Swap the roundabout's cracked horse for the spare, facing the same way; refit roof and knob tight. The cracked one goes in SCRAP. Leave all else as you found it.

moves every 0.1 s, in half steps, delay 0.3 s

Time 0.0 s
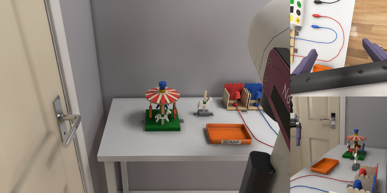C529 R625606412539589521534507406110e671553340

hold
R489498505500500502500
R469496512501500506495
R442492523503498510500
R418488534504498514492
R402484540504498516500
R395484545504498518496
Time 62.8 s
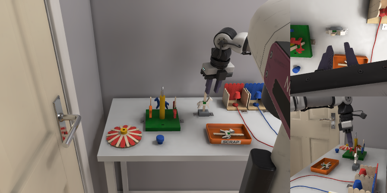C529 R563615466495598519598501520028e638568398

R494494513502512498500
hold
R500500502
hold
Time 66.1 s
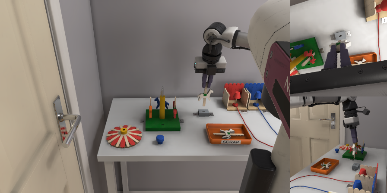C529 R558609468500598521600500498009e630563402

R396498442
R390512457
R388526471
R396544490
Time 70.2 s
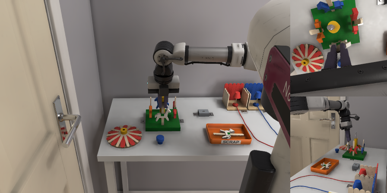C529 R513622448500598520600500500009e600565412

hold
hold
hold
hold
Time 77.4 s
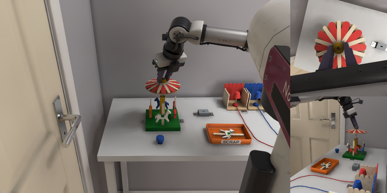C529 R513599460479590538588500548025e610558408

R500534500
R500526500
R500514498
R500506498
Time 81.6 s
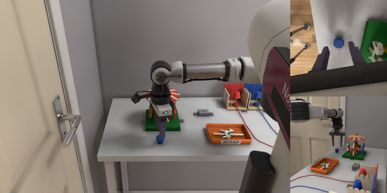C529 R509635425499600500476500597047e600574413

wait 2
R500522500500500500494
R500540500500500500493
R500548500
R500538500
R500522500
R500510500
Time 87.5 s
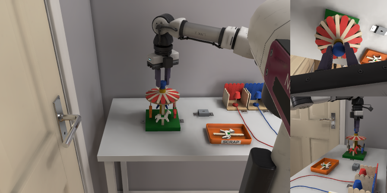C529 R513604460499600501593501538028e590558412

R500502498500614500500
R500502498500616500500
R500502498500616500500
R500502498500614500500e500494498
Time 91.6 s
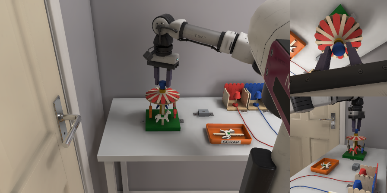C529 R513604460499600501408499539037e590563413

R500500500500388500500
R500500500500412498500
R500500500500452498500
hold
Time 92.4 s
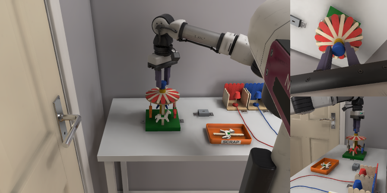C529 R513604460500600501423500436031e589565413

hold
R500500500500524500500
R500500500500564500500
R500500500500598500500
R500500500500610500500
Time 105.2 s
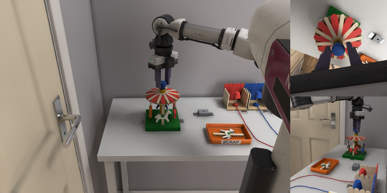C529 R513605460499600500570500571038e590559412

R500500500500388500500
R500500500500388500500
R500500500500388500500
R500500500500388500500
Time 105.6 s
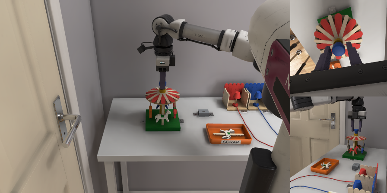C529 R513605460500600501500499600038e590561412

R500500500500388500500
R500500500500388500500
R500500500500388500500
R500500500500388500500
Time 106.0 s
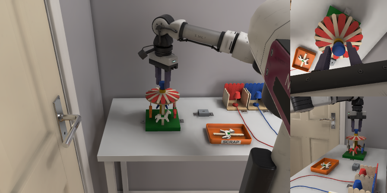C529 R513605460499600501430499571038e590562413

R500500500500388500500
R500500500500388500494
R500500500500388500500
R500500500500410500500
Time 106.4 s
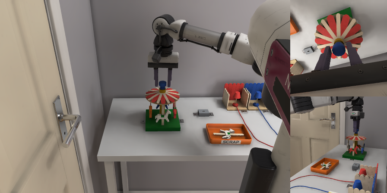C529 R513605460499600501400499501038e590564413

R500500500500452500500
hold
hold
R500500500500500498487
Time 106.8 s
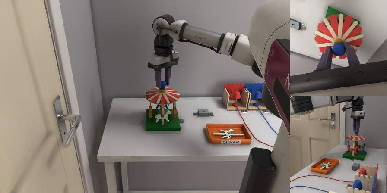C529 R513605460499600501421499438032e590565413

hold
hold
hold
R500500500502524500500
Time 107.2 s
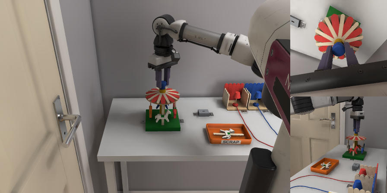C529 R513605460499600500423500437028e590565413

R500500500502564500500e498504502
R500500500500598500500
R500500500500610500500
R500500500500612500500
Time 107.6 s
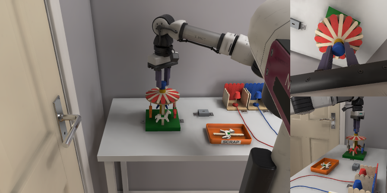C529 R513605460499600501416500445028e590565413

R500500500500612500500
R500500500500612500500
R500500500500612500500
R500500500500614500500
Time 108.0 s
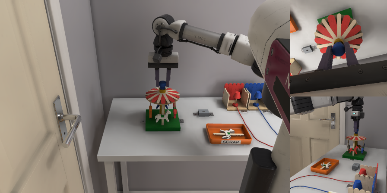C529 R513605460499600501401499517028e590565413

R500500500500614500500
R500500500500612500500
R502500500500612500500
R502500500500612500500
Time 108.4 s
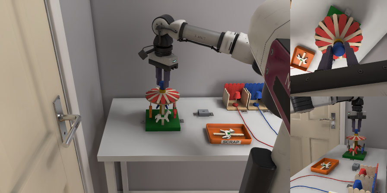C529 R513605460499600501442499581028e590563413

R502500500500612500500
R500500500500612500500
R500500500500612500500
R502500500500612500500
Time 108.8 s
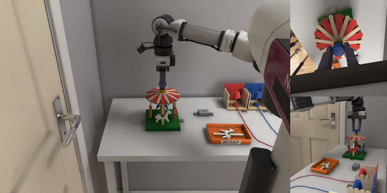C529 R513605460499600501515499599028e590561413

R502500500500612500500
R502500500500612500500
R502500500500614500500
R500500500500614500500
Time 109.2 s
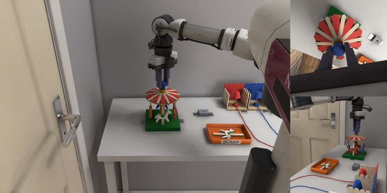C529 R513605460499600501580500560028e590559412

R500500500500612500500
R500500500500612500500e500494498
R502500500500612500500
R502500500500612500500
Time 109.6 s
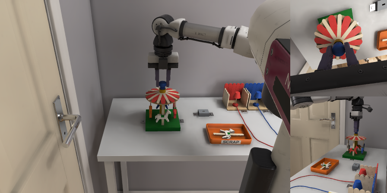C529 R513605460499600501599501486028e590557412

R502500500500612500500
R500500500500612500500
R500500500500612500500
R500500500500590500500
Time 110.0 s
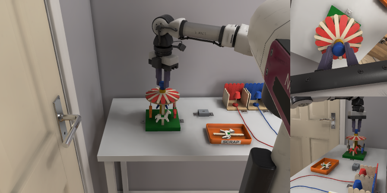C529 R513605460499600501561501421028e590555411

R500500500500548500500
hold
hold
R502500500500500500510
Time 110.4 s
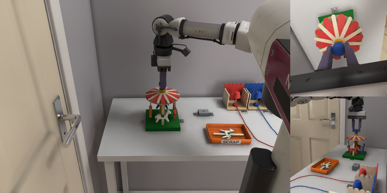C529 R513605460499600501498501400028e590552410

R500500500500500500509
hold
hold
R500500500500494500500
R500500500500458500500
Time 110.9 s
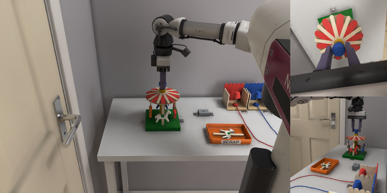C529 R513605460499600501496501400038e590552410

R500500500500416500500
R500500500500392500500
R500500500500388500500
R500500500500388500500
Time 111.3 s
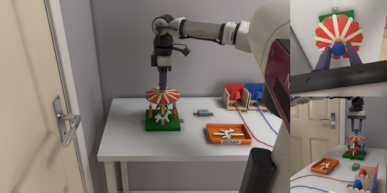C529 R513605460499600501514501401037e590552410

R500500500500388500500
R500500500500388500500
R500500500500388500500
R500500500500388502500
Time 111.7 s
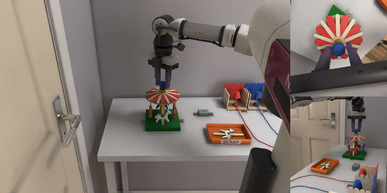C529 R513605460499600500579501439037e590555411

R500500500500388502500
R500500500500388500500
R500500500502388500500
R500502500500388500500
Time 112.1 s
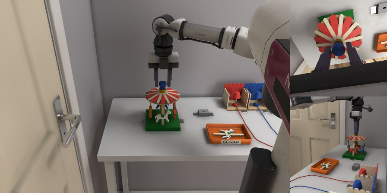C529 R513605460499600500599501512037e590558412

R500500500500388500500
R498500500500388500500
R500500500500388500500
R500500500500388500500
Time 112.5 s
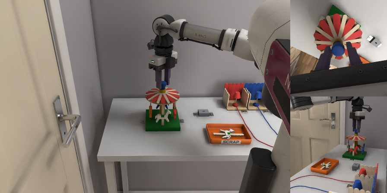C529 R513605460499600500563500578037e590560412

R500500500500388500500
R500500500500388500500
R500500500500388500500
R500500500500388500500
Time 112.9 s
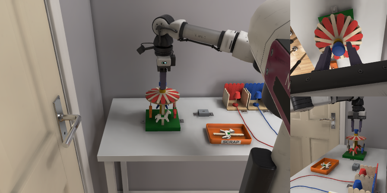C529 R513605460499600500490499600037e590561413

R500500500500388500500
R500500500500388500500
R500500500500388500500
R500500500500388500500
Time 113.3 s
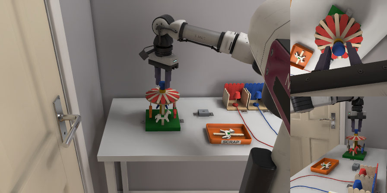C529 R513605460499600501423499564037e590563413

R500500500500388500494
R500500500500388500500
R500500500500394500500
R500500500500430500500
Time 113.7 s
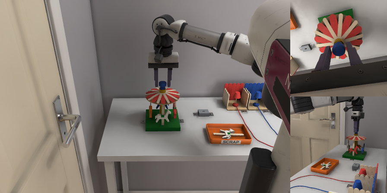C529 R513605460499600501400499492037e590564413

hold
hold
R500500500500500500487
hold
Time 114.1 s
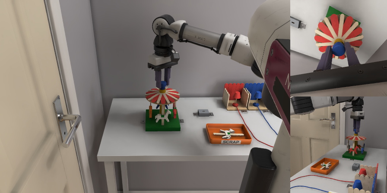C529 R513605460499600501422500437031e590565413

R500500500500508500500
R500500500500544500500
R500500500500586500500e500502500
R500500500500610500500
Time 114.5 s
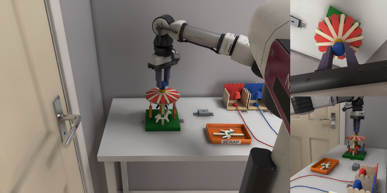C529 R513605460499600501422500437028e590565413

R500500500500616500500
R500500500500616500500
R500500500500616500500
R500500500500616500500
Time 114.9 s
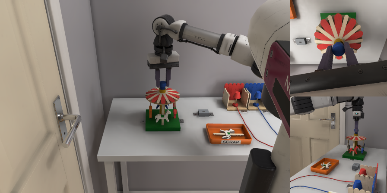C529 R513605460499600501401499490028e590565413

R500500500500616500500
R500500500500618500500
R500500500500618500500
R500500500500616500500
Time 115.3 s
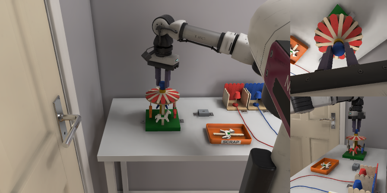C529 R513605460499600501424499565028e590563413

R500500500500616500500
R500500500500616500500
R500500500500616500500e500498500
R500500500500616500500
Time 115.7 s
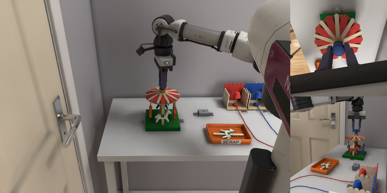C529 R513605460499600501494499600028e590562413

R500500500500616500500
R500500500500616500500
R500500500500616500500
R500500500500618500500
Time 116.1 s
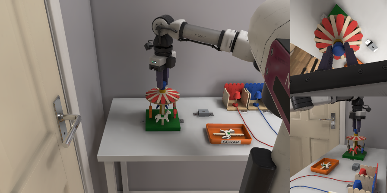C529 R513605460499600501568500574028e590561412

R500500500500618500500
R500500500500616500500
R500500500500616500500
R502500500500616500500
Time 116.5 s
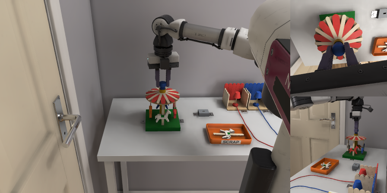C529 R513605460499600501600501502028e590558412

R502500500500614500500
R502500500500602500500
R500500500500586500500
R500500500500568500500
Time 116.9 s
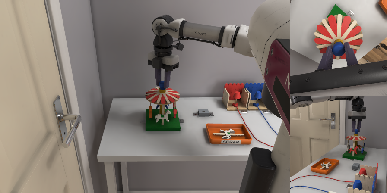C529 R513605460499600501571501429028e590556411

R500500500500552500500
R502500500500530500500
hold
hold
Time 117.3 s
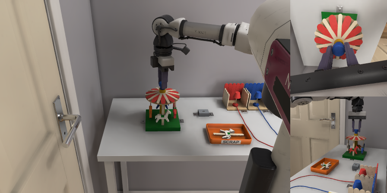C529 R513605460499600501523501403028e590553411

R502500500500502500522
hold
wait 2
R500500500
hold
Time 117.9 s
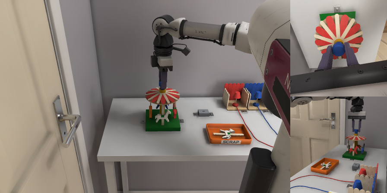C529 R513605460499600501515501401028e590553410

R498498500500500500504
R500482500
R500462498502500500509
R506440487506496503500
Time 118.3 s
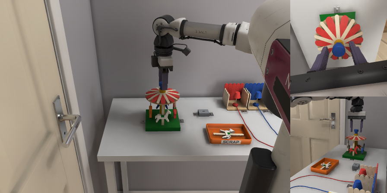C529 R513605460499600501515501401050e590553410

R513434474511490507505
R525448459517484508500e574472481
R528466448523478509506e591496485
R531478442527476511500e597512486
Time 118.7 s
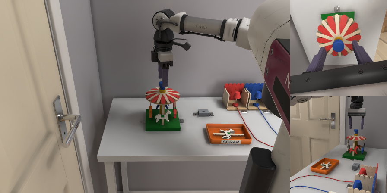C529 R514598459498600502515502401063e591550409

R531478442527478511504e591520485
R530480446525480509500e578516482
R526482452523482505500
R520486463517486504500
